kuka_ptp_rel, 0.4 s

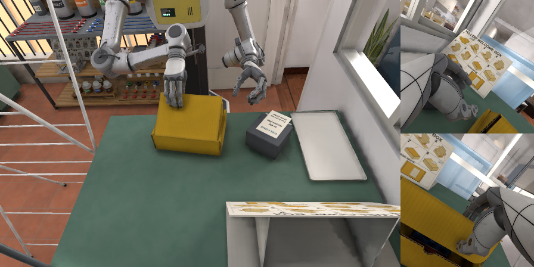R joints 59 19 -66 110 1 -103 87, 649 43 136, 40 0 -91, 91 -12 40, 49, tips 13 18 134, 25 83 135, 7 83 135, -12 81 131. L joints 8 22 -13 125 -11 -54 105, 650 264 152, 77 -56 -32, -62 -78 -12, 43, tips 14 -21 134, 25 -80 135, 6 -81 135, -11 -81 131. Torso joints 633. Base. Camera 1301 173 690, -66 -7 -75, -3 100 -7

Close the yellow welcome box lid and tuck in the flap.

R: PTP_REL {A1 -0.28, A2 0.00, A3 -0.15, A4 -0.28, A5 -0.27, A6 0.39, A7 0.07}
R: GRIP(32.7)
R: SET_thumb({thumb_x -1.3, thumb_y -1.9, thumb_z 0.5})
L: GRIP(43.1)
